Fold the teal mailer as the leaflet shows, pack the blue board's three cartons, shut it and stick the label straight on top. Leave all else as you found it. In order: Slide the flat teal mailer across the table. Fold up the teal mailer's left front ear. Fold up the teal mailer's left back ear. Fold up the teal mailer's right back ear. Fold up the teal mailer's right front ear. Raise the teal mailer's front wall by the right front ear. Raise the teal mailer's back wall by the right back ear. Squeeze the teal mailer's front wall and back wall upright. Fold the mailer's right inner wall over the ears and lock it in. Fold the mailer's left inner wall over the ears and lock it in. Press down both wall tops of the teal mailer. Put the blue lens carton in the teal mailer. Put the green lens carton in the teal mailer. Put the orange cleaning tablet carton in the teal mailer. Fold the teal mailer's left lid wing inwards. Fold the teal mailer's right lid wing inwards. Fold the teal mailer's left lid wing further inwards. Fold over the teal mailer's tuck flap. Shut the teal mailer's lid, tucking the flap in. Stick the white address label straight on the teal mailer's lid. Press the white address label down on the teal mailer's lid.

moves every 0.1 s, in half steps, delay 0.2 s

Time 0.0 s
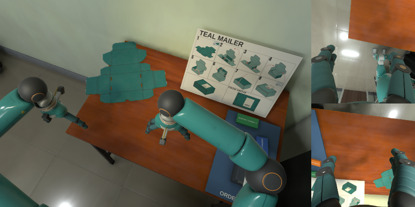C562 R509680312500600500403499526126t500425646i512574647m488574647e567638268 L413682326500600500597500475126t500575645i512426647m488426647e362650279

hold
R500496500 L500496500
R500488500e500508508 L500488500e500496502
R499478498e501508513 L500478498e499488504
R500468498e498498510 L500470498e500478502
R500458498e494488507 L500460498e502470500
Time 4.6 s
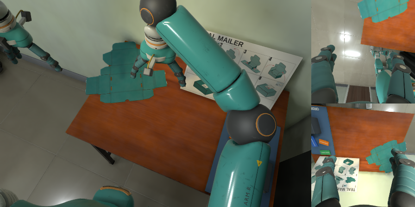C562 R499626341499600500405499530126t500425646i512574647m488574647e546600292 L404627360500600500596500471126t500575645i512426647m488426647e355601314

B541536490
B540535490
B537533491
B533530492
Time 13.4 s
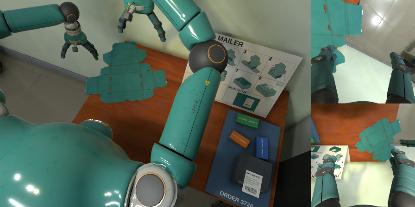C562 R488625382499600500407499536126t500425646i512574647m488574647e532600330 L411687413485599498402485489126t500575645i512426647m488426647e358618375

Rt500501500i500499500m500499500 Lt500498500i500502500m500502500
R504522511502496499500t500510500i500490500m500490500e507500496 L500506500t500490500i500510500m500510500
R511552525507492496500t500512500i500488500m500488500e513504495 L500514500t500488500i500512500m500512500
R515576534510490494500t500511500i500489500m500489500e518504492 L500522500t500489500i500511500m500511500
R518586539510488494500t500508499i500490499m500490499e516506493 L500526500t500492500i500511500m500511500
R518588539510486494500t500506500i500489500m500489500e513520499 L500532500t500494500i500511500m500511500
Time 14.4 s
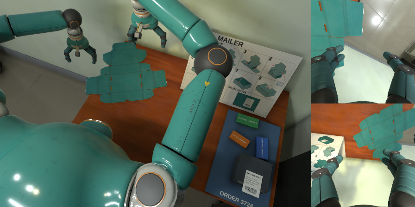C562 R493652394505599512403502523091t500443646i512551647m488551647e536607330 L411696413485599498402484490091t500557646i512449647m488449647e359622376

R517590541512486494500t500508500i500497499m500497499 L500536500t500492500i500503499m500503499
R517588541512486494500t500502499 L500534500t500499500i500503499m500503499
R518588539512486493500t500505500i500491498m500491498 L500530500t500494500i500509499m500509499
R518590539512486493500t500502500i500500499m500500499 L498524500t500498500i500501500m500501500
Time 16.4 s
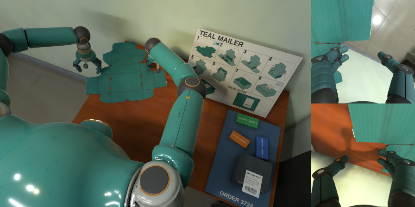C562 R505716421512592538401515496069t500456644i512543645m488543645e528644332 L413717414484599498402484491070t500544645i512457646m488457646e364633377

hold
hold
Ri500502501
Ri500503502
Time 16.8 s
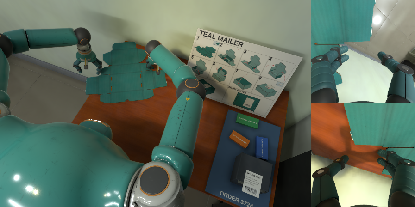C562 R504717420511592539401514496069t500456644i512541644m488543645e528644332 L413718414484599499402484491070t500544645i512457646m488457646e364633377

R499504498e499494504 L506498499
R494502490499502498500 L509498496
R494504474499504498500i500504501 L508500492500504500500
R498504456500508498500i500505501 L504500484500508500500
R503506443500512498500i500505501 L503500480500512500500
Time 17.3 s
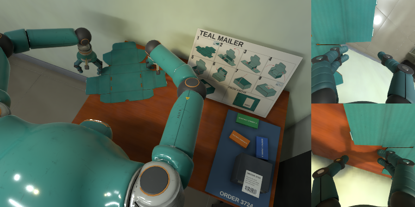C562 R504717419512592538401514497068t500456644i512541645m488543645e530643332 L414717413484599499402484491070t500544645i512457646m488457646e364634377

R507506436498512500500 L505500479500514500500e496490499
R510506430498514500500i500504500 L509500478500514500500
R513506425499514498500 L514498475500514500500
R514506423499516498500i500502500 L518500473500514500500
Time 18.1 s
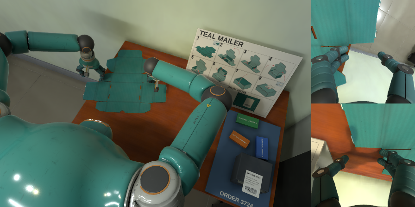C562 R508716392519592535402513517071t500456644i512546645m488543645e550641321 L419717403485599502402484511070t500544645i512458645m488458645e365633378

R530506425499516498500 L538502478498516501500i500499500
R533504428499516498500i500497500 L542502479498516501500
R534504434497516497500 L543502481500516500500m500498500
R532504440496516499500i500497501 L545502484500514500500
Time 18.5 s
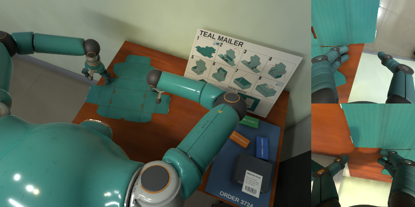C562 R513717377523591534405513528071t500456644i512545645m488543645e558640313 L427718399485599503404484522070t500544645i512458645m488458645e370634379

R531504444498514500500i500497501 L544502486500512500500
R532504450499512498500 L542502487500512500500i500498500
R528504457499510498500 L537502490500510500500m500498500
R519504472 L522502495500506502500
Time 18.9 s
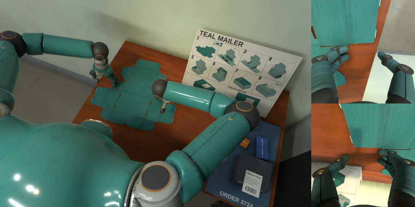C562 R520717365526592531408513538070t500456644i512544645m488543645e564639306 L437718395486599505407485532070t500544645i512458645m488458645e377636380

Lm500498500
R503504497499502498500i500497500 L500502500
hold
hold
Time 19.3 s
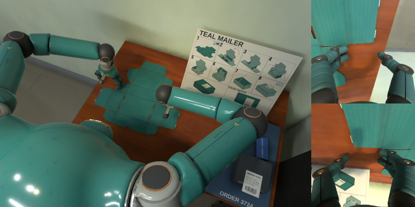C562 R523717361527592530410513541070t500456644i512543645m488543645e566639303 L441718394485599505408484536071t500544645i512457645m488457645e380636381

R501482496496500499500t500495501i500502502m500505502 L502480500499500496500t500497496i500504495m500504495e494482501
R494464490493500503500t500487501i500513502m500513501 L504462499498500491500t500492491i500512485m500512485
R464470486487498511500i500514501m500512501 L519468498494500482500t500488485m500512486
R434498475477496521500 L531496489488498473500t500488493i500503500m500503500
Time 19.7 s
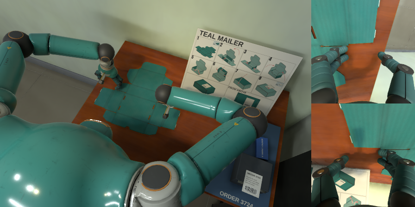C562 R523714360527592528410514541074t500454645i512544646m488545646e566637303 L441715394487599505408486536066t500542643i512459643m488459643e378633381

R420510473474496525500e479508528 L540508489485498466500t500503501i500500497m500500497
R421512476474498525500e477512528 L542510487485498466500t500503501i500501498m500501498
R424512474476498523500t500499500m500501500e478518526 L540520487491500477500t500503498i500503495
R434514476479498522500 L534528487496500489500t500497494m500501498
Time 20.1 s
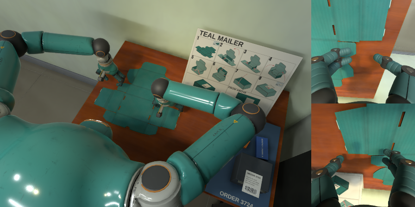C562 R509713354513598513408507537095t500444645i512556647m488555647e563638308 L449713392508600497407508535050t500534635i512467634m488467634e374636379

R458520484486498515500 L523522491t500493497i500504498m500504498
R483524494494498507500 Lt500498497i500500499m500500499
R497526497 Lt500498500i500503499m500502499
R500524500 Lt500501499i500498500m500498500
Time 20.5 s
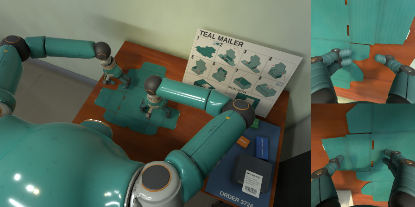C562 R497717350500600500406500535096t500443645i512556647m488556647e559642311 L455718390516599494408517535044t500531631i512470630m488471630e376640379

R502518499
Lm500498501
Lt500501500
hold
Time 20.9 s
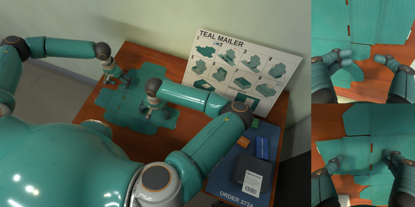C562 R497719350499600501406498535095t500443645i512556646m488555646e560643310 L455717390516599494408517535045t500531630i512470630m488470630e376640379

Rm500502500
hold
Rm500502501 L501500502
hold
L501500502
hold
Rm500503501
Ri500501501
Rt500500501 L502506500
Rm500503500 L506520499
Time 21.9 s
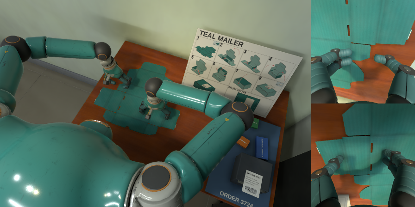C562 R497719350498600501406498535095t500443645i512556647m488555647e560643310 L455718390516599494408517535046t500532630i512469630m488469631e376640379

Ri500502500 L506528499
L504524499
L502516500
Rt500499500m500504500 L501508502
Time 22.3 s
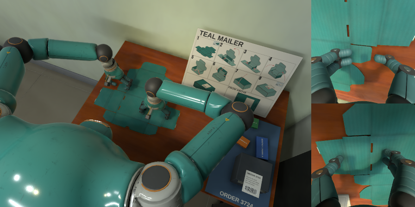C562 R497718350499600501406498535095t500443646i512556647m488555647e560643310 L456722390516599494408517535046t500532630i512469630m488469631e377643379

hold
hold
L509502498
L515500495
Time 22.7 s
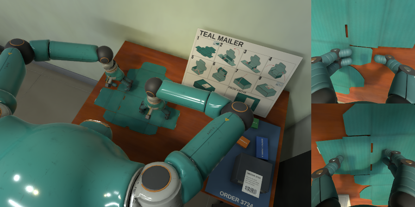C562 R497718350499600501406498535095t500443646i512556647m488555647e560643310 L456723390515599494408516535046t500532629i512469630m488469631e378643379

L518494494
Rm500504499 L515484495
L518470494499500498500
Rt500498499 L525458491
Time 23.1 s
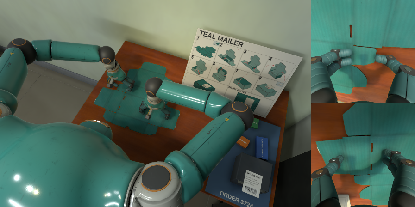C562 R497718350499600501406498535095t500443646i512556647m488555647e560643310 L458721389515599494408516535050t500535631i512469630m488469631e380643379

Ri500502500m500501500 L534456485t500494499e523474507
Ri500503500m500498501 L546460480t500493499
R502516499t500501500i500504500 L552474477t500492498
Ri500504500m500497500 L551486483t500498499
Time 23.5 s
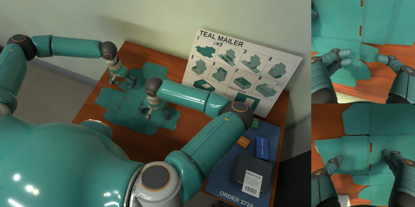C562 R497719350498600501406498535098t500441645i512555646m488559646e560643310 L465713386516599494408517535047t500533630i512469630m488469631e384639381

L550502481t500501500
Rt500502501i500505500m500496500 L547518482
Ri500505501 L543532483
Rm500496501 L534538487
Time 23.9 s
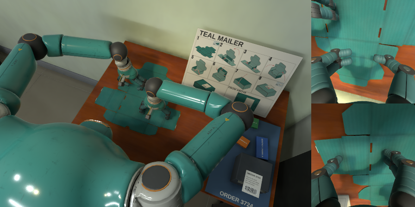C562 R497719350498600501406498535098t500441645i512555646m488558646e560643310 L476713382516599494408517535046t500531630i512469630m488469631e394640380

Rt500503501i500505501 L522538493
L511534498
L502520500
Rt500503501i500506500 L500504500
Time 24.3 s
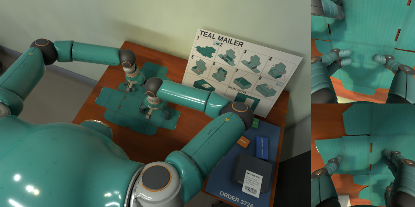C562 R497719350498600501406498535097t500442645i512555647m488556646e560643310 L481720381516599494408517535046t500532630i512469630m488469631e400645379

L493478504
L480456508
Rt500503501 L456452502
Ri500507500m500497501 L434460491e434466511
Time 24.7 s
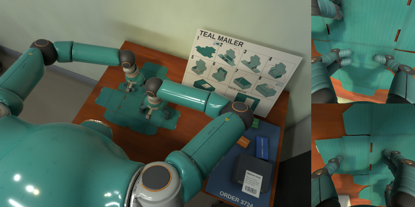C562 R497718350499600501406498535097t500442646i512555647m488556647e560643310 L479716381516598494408517535046t500532630i512469630m488469631e397643380

Rt500504500 L423484470e427476506
L421504451
L423518441
L424522437
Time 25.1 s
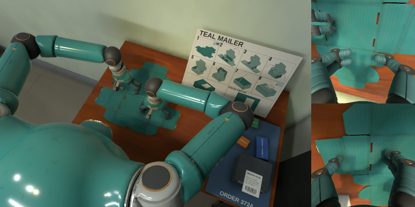C562 R497718350498600501406498535097t500443646i512557647m488557647e560643310 L464712374517598494408518535046t500532630i512469630m488469631e382638381

L427526436
L430528437
L439526443
Rm500496501 L453526454
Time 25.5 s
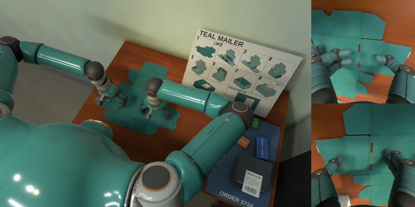C562 R497719350498600501406498535097t500443645i512557647m488557647e560643310 L448717360517598494408518535046t500532630i512469630m488469631e368640378

Ri500505500 L476526470
Rm500495500 L498522483
L510514490
Ri500504499 L515506495
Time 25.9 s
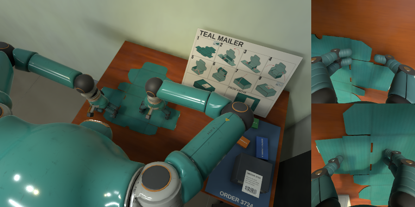C562 R497719350498600501406498535097t500443645i512557647m488557647e560643310 L442722352516598494408518535046t500532630i512469630m488469631e364644375

L515496495
Rt500504501 L517488496
Rt500504501i500503500 L520474494
Rm500498501 L524460493e522478511
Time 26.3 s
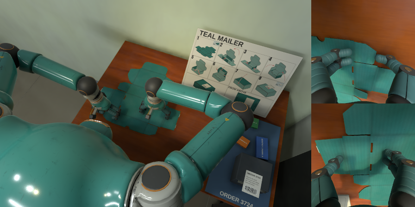C562 R497719350499600501406499535097t500442645i512558646m488555646e560643310 L445721351516599494408517535050t500536631i512469630m488469631e367645376

L533458489t500494498
Ri500500501m500500501 L544462486t500492498
Rt500505501i500499500m500501501 L549472483
Ri500498500m500502501 L549484483t500499500
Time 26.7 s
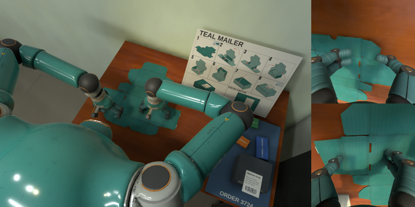C562 R497719350499600501406499535097t500442645i512559646m488553646e560643310 L451713349516598494408518535047t500532630i512469630m488469631e373642379

Rt500505501i500497500 L550500481
Rm500503502 L549514483
Ri500497501 L542530485t500501500
Ri500497501m500504502 L531538489
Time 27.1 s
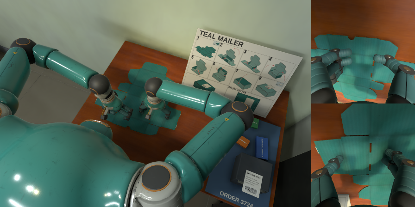C562 R497719350499600501406499535096t500443646i512558646m488553646e560643310 L462713345516598493408517535045t500531629i512469630m488469631e385645380

Rm500504501 L520538492
Ri500499500m500505501 L511532496
L504518499
Rm500505500 L500506502
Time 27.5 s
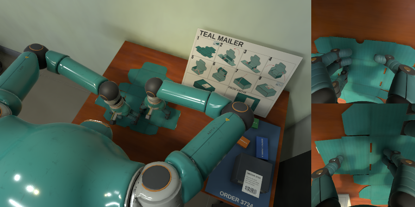C562 R497718350499600501406498535094t500444646i512556647m488554647e560643310 L467720343516598493408517535046t500532629i512469630m488469631e391650378

Rt500503500m500505500 L500502502
Rm500505500
Rt500502500m500505500
Rm500505500
Rt500501500
hold
Rt500501500m500506499
Rt500500501i500500499
hold
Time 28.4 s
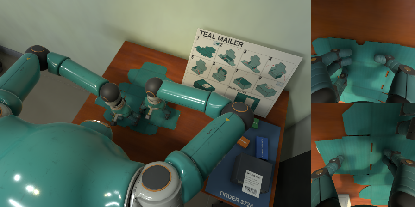C562 R497718350499600501406498535094t500445645i512556647m488555647e560643310 L467721343516598494408518535046t500532629i512469630m488469631e391651378

hold
Rt500499500i500500501 L481494510
Rm500506500 L461486518
Rm500506500 L440476527500502500500
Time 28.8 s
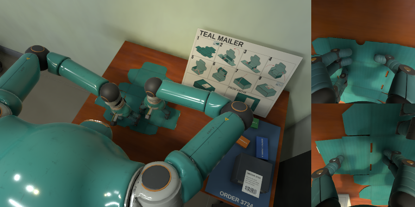C562 R497718350499600501406499535094t500445646i512556646m488556646e559643311 L465720344516598494408518535046t500532629i512469630m488469631e389650378

Rt500498500 L431474531e425458505
Rm500499500 L427488532e418462498
Rt500499500i500502501m500496500 L429506531
L438516527
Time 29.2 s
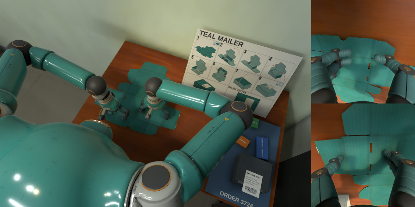C562 R497719350499600501406499535097t500443646i512555646m488561646e559643310 L451716349517598494408518536046t500532629i512469630m488469631e374643378

Rm500497501 L455518518
Rt500499500m500498501 L477510509
Ri500503500m500499500
Rm500498500 L501500502
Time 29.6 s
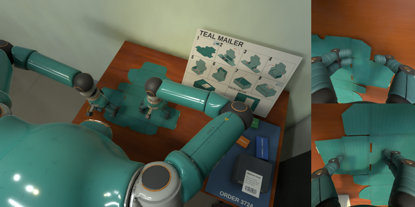C562 R497718350499600501406498535096t500443645i512555647m488557647e560643310 L441719353516598494408518536046t500532629i512469630m488469631e363641376

hold
L502502500
Ri500504501 L504510499
Rm500497500 L506518499
L508520500
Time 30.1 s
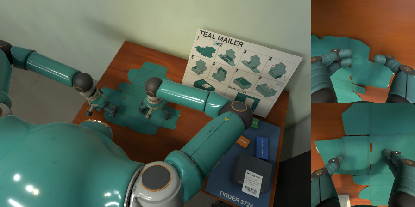C562 R497719350499600501406499535096t500443645i512555646m488557646e559643310 L441720353516598494408517536046t500532629i512469630m488469631e363641376

Rt500498500i500505500 L506518499
Rm500501500 L504512499
Ri500505500m500501500
hold
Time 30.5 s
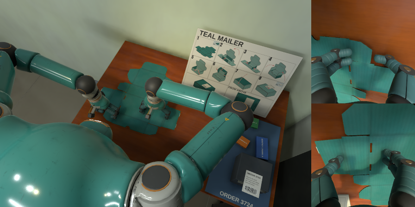C562 R497718350499600501406498535095t500443645i512555647m488555646e560643310 L442723353516599494408517536046t500532629i512469630m488469631e365644376

hold
Rm500501500 L509504496t500501502
Ri500506500 L516502493
Rm500502500 L518496494
L517488496
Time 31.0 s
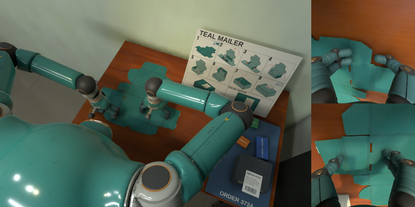C562 R497719350499600501406498535095t500443645i512555647m488555646e560643310 L443723352516599494408517536046t500532629i512469630m488469631e366644376

L518474494t500498501
Rt500497500 L523460491
Ri500507500 L534458487t500494499
L543462483t500493499
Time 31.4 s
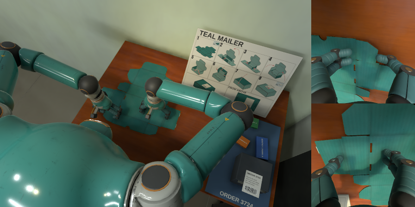C562 R497719350499600501406498535095t500443645i512555647m488556646e560643310 L446719351516599494408517535051t500537631i512469630m488469631e369643377

Rt500499500 L554472482t500492498
Ri500508500m500499500 L558486479t500491499
Rt500501500 L556506478t500493500
Ri500508500 L552516481
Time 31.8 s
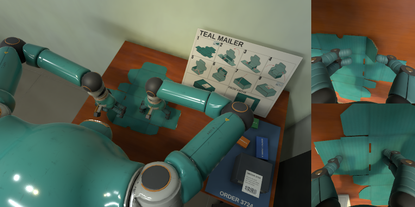C562 R497719350498600501406498535098t500441645i512555647m488557646e560643310 L455711348516599494408517535047t500532629i512469630m488469631e380642379

Rt500501500i500508500 L543530483e550520495
L534538487t500500499
Rt500501500i500508500 L523538491t500501500
Rt500501500 L511534496t500502500
